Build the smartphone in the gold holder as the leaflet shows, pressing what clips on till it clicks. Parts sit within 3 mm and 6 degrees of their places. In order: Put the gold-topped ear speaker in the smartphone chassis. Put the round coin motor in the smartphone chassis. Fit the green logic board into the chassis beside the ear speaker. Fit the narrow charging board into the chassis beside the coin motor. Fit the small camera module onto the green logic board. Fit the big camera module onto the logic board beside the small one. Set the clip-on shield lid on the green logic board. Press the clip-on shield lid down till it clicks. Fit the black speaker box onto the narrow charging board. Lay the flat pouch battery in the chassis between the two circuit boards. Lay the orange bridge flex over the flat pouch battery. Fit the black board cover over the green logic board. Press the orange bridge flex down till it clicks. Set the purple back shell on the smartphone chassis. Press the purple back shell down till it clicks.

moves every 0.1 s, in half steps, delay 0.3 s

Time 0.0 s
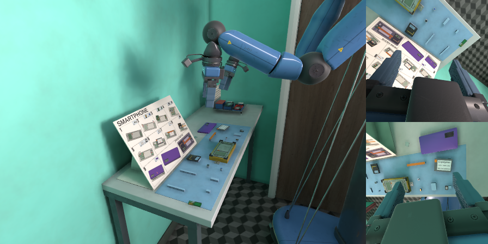C521 R558567549466593489541525588094e644539519 L523552437491599509500509400094e600523413

hold
B501501499
B505502495
B511505489
B517507484
B521509479
B525510476
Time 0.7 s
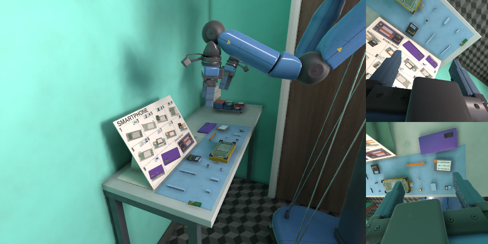C521 R558567550466593490542525587094e643539519 L522552438491599509499509400094e599523413

B528512473
R500500500 L500500500 B530513470
B531513468
B531513469
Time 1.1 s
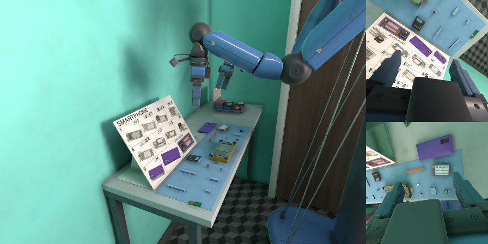C521 R554567555465593492548525584094e638539519 L510552446492599509492509401094e587523416

B531512470
B530512471
B527511473
B523510476
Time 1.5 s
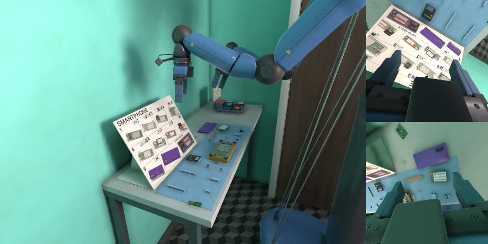C521 R550567563465593495556525579094e630539518 L496552459493599510483509402094e570523421

B520508480
B515507485
B510505490
hold
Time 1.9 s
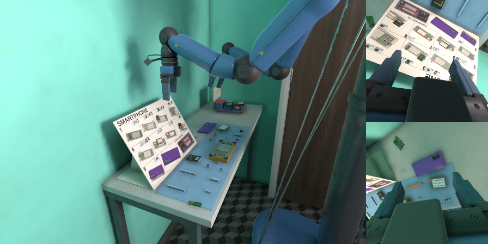C521 R547568570465594498562525574094e624539519 L485553471494599510475509404094e555523427

hold
hold
hold
hold
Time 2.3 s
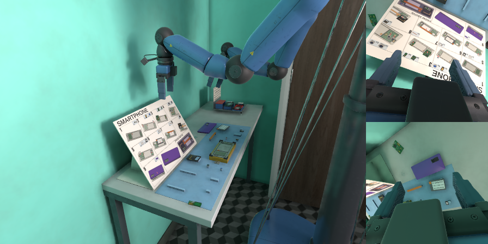C521 R547567572465594499564525573094e621539519 L482553474494599511473509404094e549523430

hold
hold
R500506500 L500506500
R502516499e500518500 L502516499e500518500
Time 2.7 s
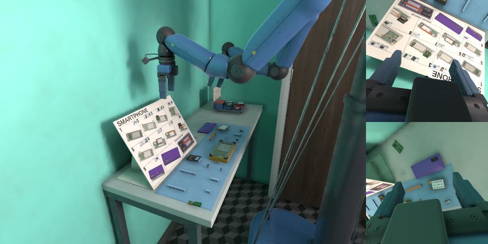C521 R547567572464593499564525573094e621539519 L483552474494599511473509404094e550523430

R502532499e498536501 L502532499e498536501
R500544500e500544500 L500544500e500544500
R498552501e502542499 L498552501e502544499
R500550500e503542498 L500550500e503544498
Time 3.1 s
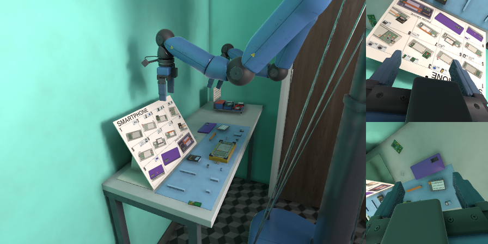C521 R547570572465593499564525573094e621541519 L482555474494599511473509404094e550525430

R500540500e500540500 L502540499e500542500
R502536499e500540500 L502536499e500540500
R502538499e500540500 L502538499e500540500
R502540499e500540500 L500540500e500540500
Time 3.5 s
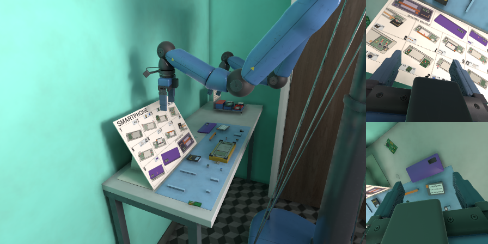C521 R547581572464593499564525573094e621550519 L482566474494599511473509404094e550535429

R500536500e498540501 L500536500e498538501
R500524500e498536504 L500524500e497534502
Re497520502
hold
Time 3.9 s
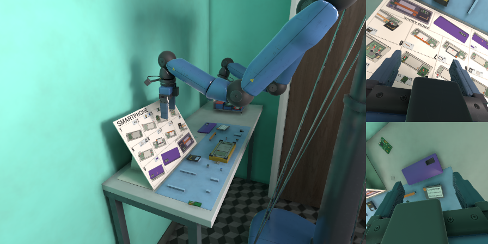C521 R547590572464593499564525573094e621559519 L482575474494599511473509404094e550544429

hold
hold
hold
R505504482502498499460 L511506491502488499460
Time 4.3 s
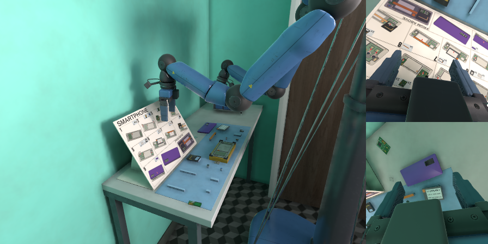C521 R547592572464593499564525573094e621564519 L482577474494599511473509404094e550548430

R514508459504496499460 L522512478505472497460
R522514432508492497460 L535522462507454496460
R530516412509490496460 L546526447511440495460
R535518402511490498460 L554530440512432492460
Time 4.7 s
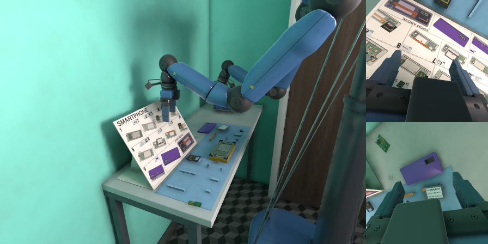C521 R548593569465594500563524574092e622565518 L484578473494599511479510403094e551549429

R536520399511490498464 L556532440512428489461
R533522398511488495500 L555534442511428488500
R534522400511488495500 L555534442510428486500
R534522400509488496500 L556534443512428485500
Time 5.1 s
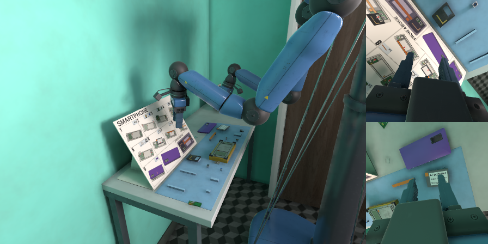C521 R555596550467594504558517580034e633568505 L494584461492598516526517405043e561558420

R534520400509488496500 L555534442513428487500
R533520403509490496500 L555532442512428485500
R531518409508490494500 L555532442513428484500
R522514432507492496500 L555534442513428484500
